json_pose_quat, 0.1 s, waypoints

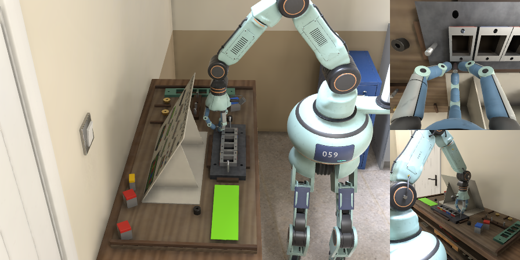R 48 -448 64, 1 -2 -100, 87 -50 2, 16, tips 0 -16 146, 14 8 146, -14 8 146. Base. Camera 1689 -372 1165, -82 -8 -56, -8 100 -3
{"arm": {"position": [0.048, -0.448, 0.064], "rotation": [0.010, 0.865, 0.501, 0.002], "gripper": 0.016, "thumb": [0.000, -0.016, 0.146], "index": [0.014, 0.008, 0.146], "middle": [-0.014, 0.008, 0.146]}, "base": [0.000, 0.000, 0.000]}

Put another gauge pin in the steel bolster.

{"arm": {"position": [0.020, -0.464, 0.101], "rotation": [0.010, 0.903, 0.430, 0.001], "gripper": 0.019, "thumb": [0.000, -0.018, 0.146], "index": [0.016, 0.009, 0.146], "middle": [-0.016, 0.009, 0.146]}}
